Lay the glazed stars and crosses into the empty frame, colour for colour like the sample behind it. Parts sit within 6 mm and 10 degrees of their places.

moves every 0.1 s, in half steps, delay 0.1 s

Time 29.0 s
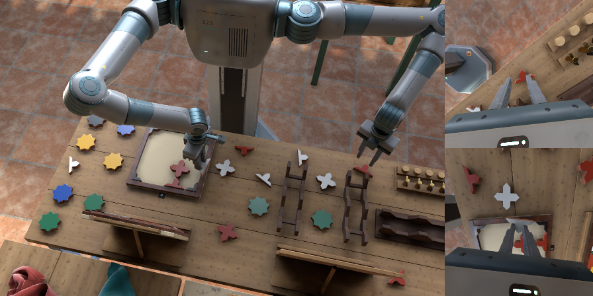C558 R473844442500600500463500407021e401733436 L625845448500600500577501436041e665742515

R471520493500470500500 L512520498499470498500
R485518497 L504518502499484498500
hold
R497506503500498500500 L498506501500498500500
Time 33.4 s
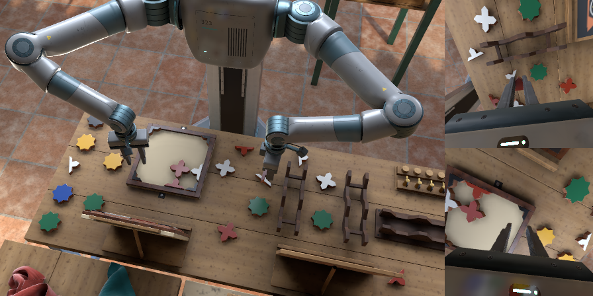C558 R415842445501600500400501496042e347739481 L533830425500600500469500405021e616746425

R428496508498550501500e471502561 L362498554500556500500
R430496507500550500500e470502564 L368498567500558503500
R430498507500550500500e473506562 L373498579500558503500
R430498507500550500500e477504559 L376498586501556502500
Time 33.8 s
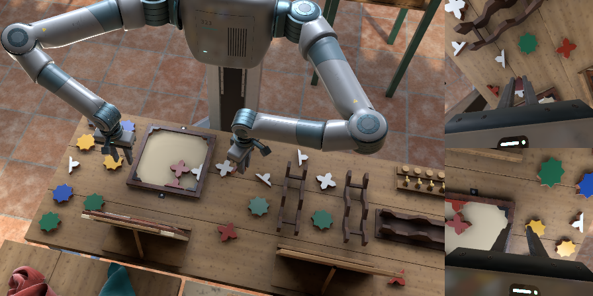C558 R403843446500600500403500524042e341740493 L510830432501600500441500419021e590747414

R430498507501550502500 L379496589501556502500
R430498507500548500500 L379498589501556502500
R430498507500548500500 L379500589501558502500
R430498507498550501500 L380498588501558502500e338504506
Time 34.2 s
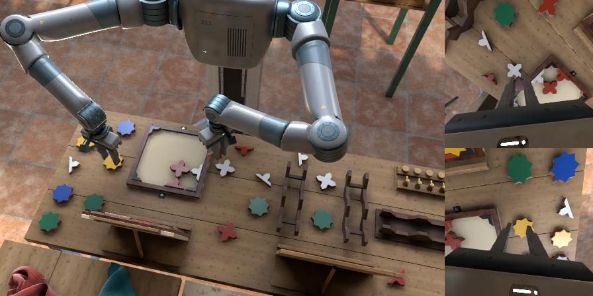C558 R392843447501600500413500550042e338740502 L490830446501600500418500442021e564748409

R430496507500550503500 L380498591500558500500e337500515
R430498507500550503500 L382498589498556501500e339500526
R430498507500550500500 L380498591500556503500e341502538
R430498507500550500500 L382498589500556503500
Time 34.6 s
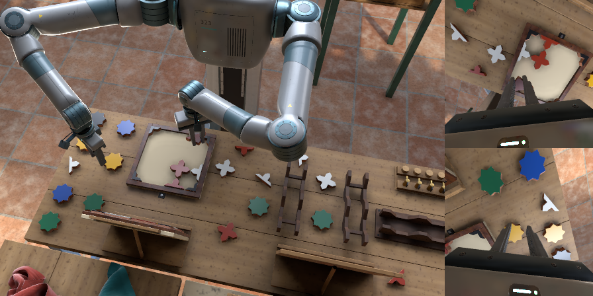C558 R380843448500600500430500571042e335741511 L470830460501600500404501471021e537749411

R430498507500550500500 L382504589501556502500
R430498507500550500500 L386514585501556502500
R430502507500550503500 L407542570501550502500
R433508507500548503500 L435570550500540503500
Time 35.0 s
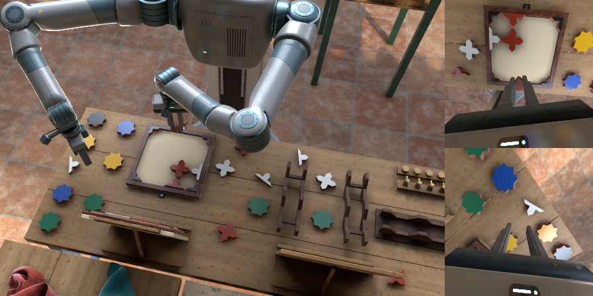C558 R368843449501600500453500588042e334742519 L451830474501600500400501502021e513750419

R443516506501546502500 L465584527500526503500
R454524505500540500500e498502507 L486580512
R471526503500528500500 L498560504
R487524503498516501500 L501540502
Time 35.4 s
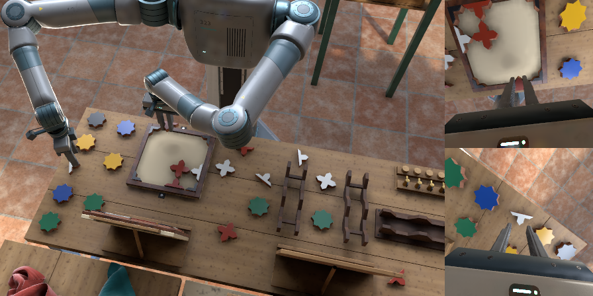C558 R358845449500600500477500597042e333743523 L442842480500600500402500520021e503757425

hold
L501508502
hold
hold
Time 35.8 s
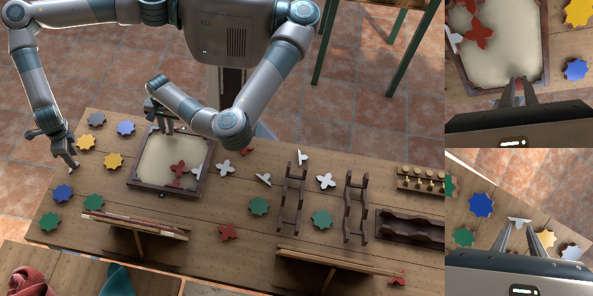C558 R356849450500600500484500599042e333743522 L442848480500600500402500521021e503760425

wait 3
R506496500 L506498500
hold
hold
L504498502
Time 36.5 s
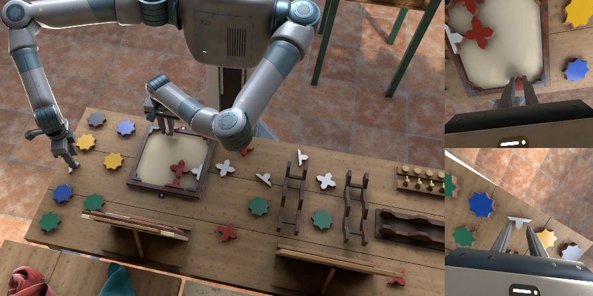C558 R357849450500600500484500599042e333743522 L442848480500600500402500521021e504760425

hold
hold
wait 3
R504514502 L503512500
R504528502 L503524500
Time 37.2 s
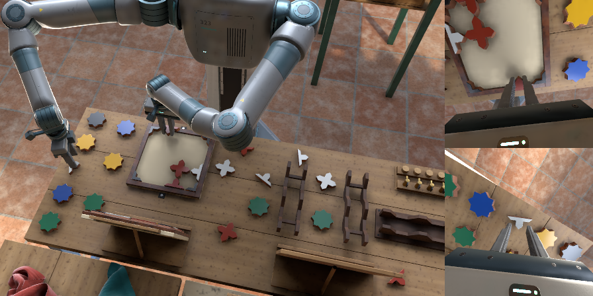C558 R357849449500600500484500599042e333743522 L442848480500600500402500521021e504760425

R503542503 L503534500
R501542502 L503534500
R501532502 L503526500
R503518500500500500469 L501514502500498500513
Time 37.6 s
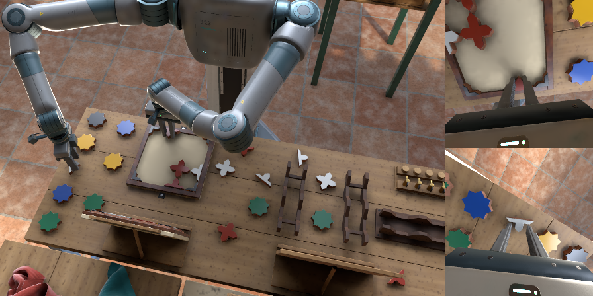C558 R357855449500600500484500599042e334745520 L442853480500600500402500521021e504763426

hold
hold
R501500502
R501496502 L501494502
R501476502 L503474500
